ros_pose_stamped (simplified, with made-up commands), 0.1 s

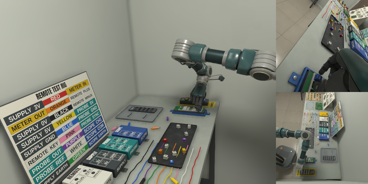R -47 -498 39, 11 -7 -99, 97 23 9, 9, tips 15 30 124, 15 64 126, 6 43 69, -10 41 62, -22 39 57. Base. Camera 1039 26 561, -70 -64 -32, -64 76 -10
pose: {position: {x: -0.0468, y: -0.4980, z: 0.0392}, orientation: {x: 0.619, y: 0.782, z: 0.004, w: 0.065}}
gripper: {position: 0.0087}
thumb: {thumb_x: 0.0155, thumb_y: 0.0298, thumb_z: 0.1245}
index: {index_x: 0.0151, index_y: 0.0637, index_z: 0.1256}
middle: {middle_x: 0.0062, middle_y: 0.0434, middle_z: 0.0688}
ring: {ring_x: -0.0100, ring_y: 0.0405, ring_z: 0.0621}
little: {little_x: -0.0215, little_y: 0.0392, little_z: 0.0565}
base: {forward: 0.0000, left: 0.0000, turn_left: 0.000}

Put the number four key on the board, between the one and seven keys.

pose: {position: {x: -0.0453, y: -0.4978, z: 0.0524}, orientation: {x: 0.606, y: 0.793, z: 0.004, w: 0.063}}
thumb: {thumb_x: 0.0158, thumb_y: 0.0302, thumb_z: 0.1245}
index: {index_x: 0.0150, index_y: 0.0632, index_z: 0.1256}
middle: {middle_x: 0.0062, middle_y: 0.0433, middle_z: 0.0710}
ring: {ring_x: -0.0100, ring_y: 0.0410, ring_z: 0.0645}
little: {little_x: -0.0216, little_y: 0.0393, little_z: 0.0581}
base: {forward: 0.0000, left: 0.0001, turn_left: 0.000}
